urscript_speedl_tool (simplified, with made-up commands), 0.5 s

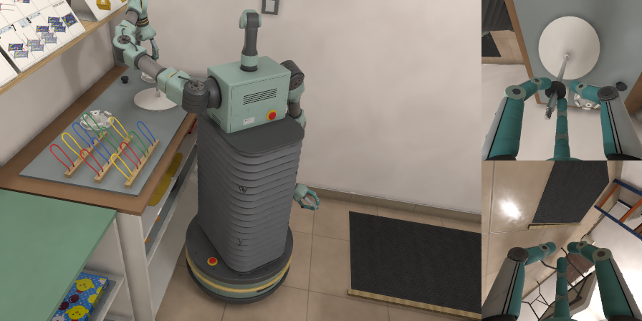R 461 1425 1531, 78 57 -26, 56 -82 -11, 22, tips 0 -19 146, 16 10 147, -16 10 147. L -381 767 1824, 17 98 8, -94 19 -29, 34, tips 0 23 147, 26 -13 148, -20 -11 151. Base. Camera 1781, 3 60 80, 100 -5 0

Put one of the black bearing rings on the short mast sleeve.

right: speedl(in_tool([0.000, 0.000, 0.000, 0.00, 0.00, 0.00]), a=5)
right: rq_move(215)
right: set_thumb([0.000, 0.000, 0.000])
right: set_index([0.000, 0.000, 0.000])
right: set_middle([0.000, 0.000, 0.000])
left: speedl(in_tool([0.002, 0.017, 0.054, 0.36, 0.04, 0.00]), a=5)
left: rq_move(221)
left: set_thumb([0.000, 0.000, 0.000])
left: set_index([0.000, 0.000, 0.000])
left: set_middle([0.000, 0.000, 0.000])
set_base([0.000, 0.000, 0.000])
